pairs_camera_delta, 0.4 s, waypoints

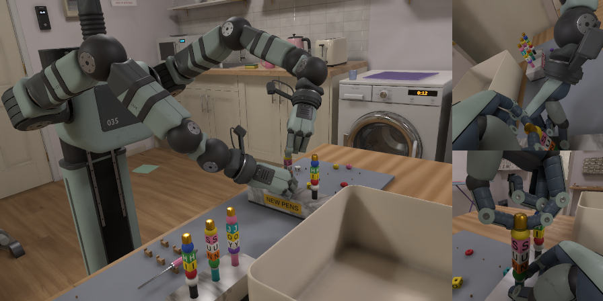R 143 83 793, 51 40 76, 79 13 -60, 2, tips 13 28 105, 14 48 105, 6 37 57, -8 35 50. L 136 13 767, -18 92 36, 16 -34 93, 1, tips 15 -28 90, 16 -47 92, 5 -36 54, -8 -34 49. Base. Camera 410, -8 -94 -32

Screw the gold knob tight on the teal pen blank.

R: position x=+0 y=+0 z=+0 rotation rx=+0.0 ry=+0.0 rz=-0.1 grip=-2 thumb thumb_x=-1 thumb_y=+5 thumb_z=-1 index index_x=+1 index_y=-6 index_z=-1 middle middle_x=+0 middle_y=+0 middle_z=+0 ring ring_x=+0 ring_y=+0 ring_z=+0 | L: position x=-1 y=+0 z=+0 rotation rx=+0.2 ry=+1.1 rz=+0.5 grip=+3 thumb thumb_x=+0 thumb_y=+3 thumb_z=+0 index index_x=-1 index_y=-2 index_z=+0 middle middle_x=+0 middle_y=+0 middle_z=+1 ring ring_x=+0 ring_y=+0 ring_z=+1
